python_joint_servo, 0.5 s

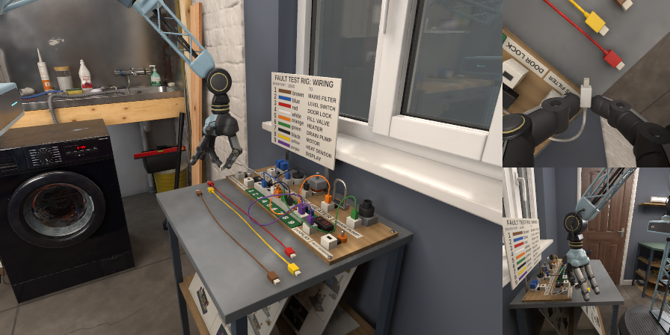R joints -47 63 -37 97 -125 -40 29, 701 247 77, 0 0 -100, -67 75 0, 8, tips 0 -18 175, 30 109 170, 0 14 178, -30 106 170. Torso joints 649. Base. Camera 354 -707 447, 40 84 -36, 90 -44 -2
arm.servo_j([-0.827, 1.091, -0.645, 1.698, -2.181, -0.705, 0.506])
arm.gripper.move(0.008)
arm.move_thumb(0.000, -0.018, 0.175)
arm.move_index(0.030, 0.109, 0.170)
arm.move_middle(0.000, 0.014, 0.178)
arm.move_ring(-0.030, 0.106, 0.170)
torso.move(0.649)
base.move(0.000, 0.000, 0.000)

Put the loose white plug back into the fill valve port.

arm.servo_j([-0.734, 1.112, -0.621, 1.611, -2.250, -0.729, 0.344])
arm.gripper.move(0.000)
arm.move_thumb(0.000, -0.014, 0.174)
arm.move_index(0.030, 0.114, 0.166)
arm.move_middle(0.000, 0.008, 0.176)
arm.move_ring(-0.030, 0.105, 0.171)
